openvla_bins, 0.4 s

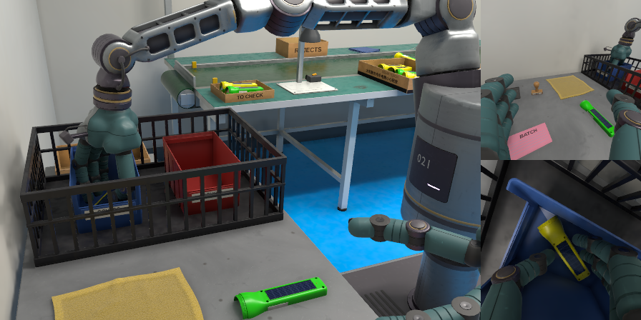R -323 87 1092, -14 91 39, -72 -36 59, 54, tips 0 -27 231, 37 36 235, 0 55 235, -37 86 235. L 183 160 587, -99 6 15, 10 -46 88, 202, tips 0 118 231, 37 -114 235, 0 -114 235, -37 -114 234. Camera 1318, 1 -91 -41

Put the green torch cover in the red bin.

128 128 128 128 128 128 71 128 128 128 128 128 128 128 128 128 128 128 128 128 128 128 128 128 128 184 128 89 139 128 152 133 128 139 130 128 134 129
